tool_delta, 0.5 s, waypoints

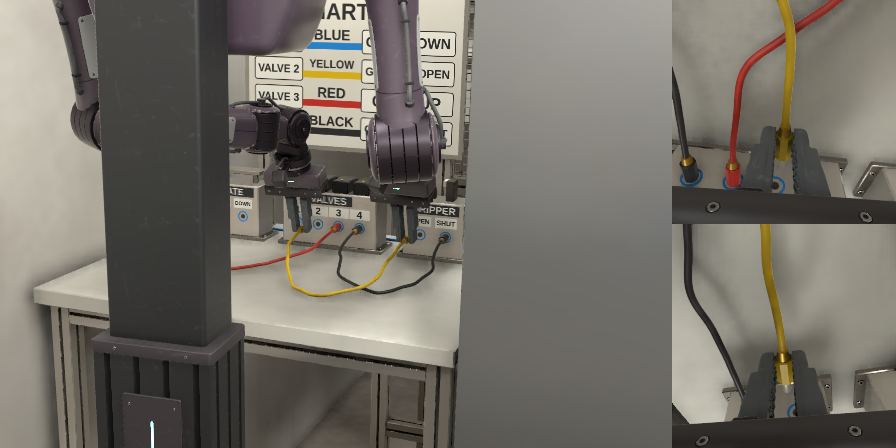R 134 407 1605, 12 96 25, -90 0 44, 13. L -61 411 1690, 11 95 28, -94 1 33, 13. Base. Camera 478, 0 24 97, 100 -1 0

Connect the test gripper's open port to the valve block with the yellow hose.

R472503521498497493487 L478499515500500505487 B500500500
